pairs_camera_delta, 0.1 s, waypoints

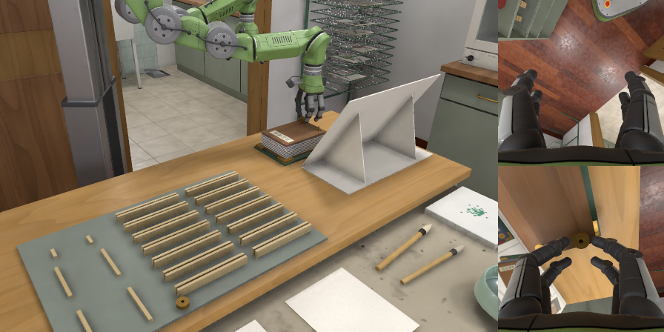R 204 -173 1473, -2 87 49, -37 -46 81, 32, tips 19 -24 146, 18 24 147, -18 24 146, -18 -24 146. L -12 -457 1810, -2 88 48, -96 -16 24, 126, tips 19 74 147, 18 -74 147, -18 -74 147, -18 74 147. Base. Camera 651, 2 -87 -49

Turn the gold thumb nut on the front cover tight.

R: position x=-10 y=-5 z=+9 rotation rx=+0.8 ry=-37.7 rz=-21.0 grip=-1 thumb thumb_x=-1 thumb_y=+1 thumb_z=+0 index index_x=+0 index_y=+0 index_z=+0 middle middle_x=+0 middle_y=+0 middle_z=+0 ring ring_x=+0 ring_y=+0 ring_z=+0 | L: position x=+1 y=+0 z=+0 rotation rx=+0.0 ry=+0.2 rz=+0.1 thumb thumb_x=+0 thumb_y=-1 thumb_z=+0 index index_x=+0 index_y=+0 index_z=+0 middle middle_x=+0 middle_y=+1 middle_z=+0 ring ring_x=+0 ring_y=+0 ring_z=+0 | base forward=+0 left=+0 turn_left=+0.0
